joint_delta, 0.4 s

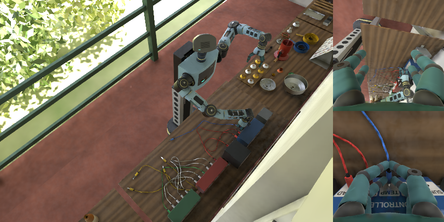R joints 63 -1 -78 49 65 -84 -41, 518 6 850, -7 0 -100, 1 100 0, 0, tips 19 -4 131, 19 6 132, -19 11 131, -19 -10 130. L joints 86 112 -67 122 116 -99 -155, 297 410 1136, 4 -27 -96, 98 17 -1, 88, tips 19 52 131, 19 -52 131, -19 -52 131, -19 52 131. Torso joints 759. Base. Camera 774 -1026 2594, -40 35 -85, 72 70 -5

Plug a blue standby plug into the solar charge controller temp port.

R506482503460501506480501t500519490i500472481m500474485r500525486 L499498500499499500501501t500501500i500500501m500500500r500501500 B500500500
